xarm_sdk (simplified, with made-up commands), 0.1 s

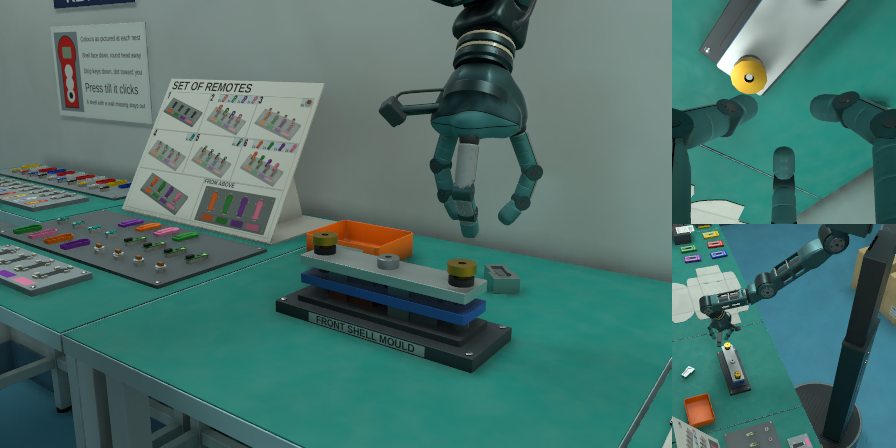R 477 271 145, 7 11 -99, 53 84 13, 46, tips 0 -31 152, 27 16 152, -27 16 152. Base. Camera 246 -392 313, 11 96 -25, 99 -11 0
arm.set_servo_cartesian([477.5, 271.2, 144.9, 172.6, 0.3, 147.7])
arm.set_gripper_position(264)
arm.move_thumb(0.0, -31.5, 152.4)
arm.move_index(27.0, 15.6, 152.4)
arm.move_middle(-27.0, 15.6, 152.4)
base.move(0.0, 0.0, 0.0)

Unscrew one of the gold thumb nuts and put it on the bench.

arm.set_servo_cartesian([478.2, 271.2, 144.9, 172.2, 0.0, 127.2])
arm.set_gripper_position(266)
arm.move_thumb(0.0, -31.4, 152.4)
arm.move_index(27.1, 16.2, 152.4)
arm.move_middle(-27.1, 16.2, 152.4)
base.move(-0.1, 0.0, 0.0)
